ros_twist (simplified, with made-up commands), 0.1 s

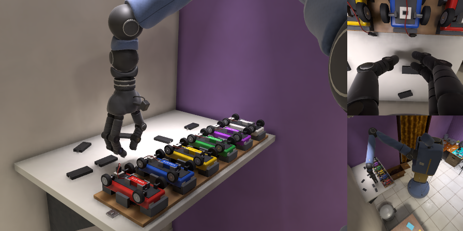R 464 -711 865, -1 1 -100, 66 75 0, 30, tips 0 -27 177, 15 26 178, -15 25 178. Base. Camera 356 109 1231, -4 -95 -31, -100 3 3

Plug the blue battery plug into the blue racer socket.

twist: {linear: {x: 0.097, y: 0.122, z: -0.004}, angular: {x: 0.00, y: 0.00, z: 0.00}}
gripper: {position: 0.031}
thumb: {thumb_x: 0.000, thumb_y: 0.000, thumb_z: 0.000}
index: {index_x: 0.000, index_y: 0.000, index_z: 0.000}
middle: {middle_x: 0.000, middle_y: 0.000, middle_z: 0.000}
cmd_vel: {linear: {x: 0.000, y: 0.000}, angular: {z: 0.00}}
